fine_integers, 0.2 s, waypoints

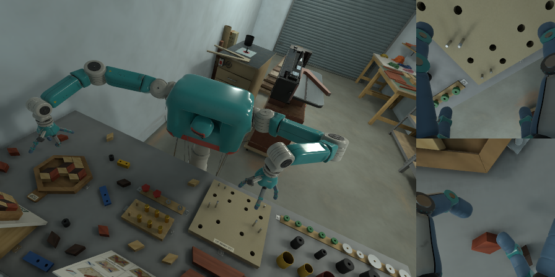R 376 -676 68, 1 -1 -100, -30 -96 1, 40, tips 0 -27 111, 96 0 109, 0 27 112, -96 0 109. L 389 308 238, 0 0 -100, 0 -100 0, 126, tips 0 73 123, 73 0 123, 0 -73 123, -73 0 123. Base. Camera 923 103 893, -75 -6 -66, -25 95 19
37604,-67575,6828,30962,-4689,140,3975,0,-2658,11080,9609,0,10852,0,2657,11169,-9625,0,10851,38881,30764,23791,-31368,-35,-51,12610,0,7273,12312,7281,0,12308,0,-7279,12308,-7280,0,12308,0,0,0

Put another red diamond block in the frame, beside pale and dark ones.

32864,-70417,6358,30785,-5677,117,3978,0,-2640,11069,9617,0,10843,0,2615,11160,-9627,0,10866,38878,30775,23792,-31368,-34,-62,12610,0,7274,12311,7282,0,12307,0,-7281,12308,-7281,0,12308,-2,-2,3
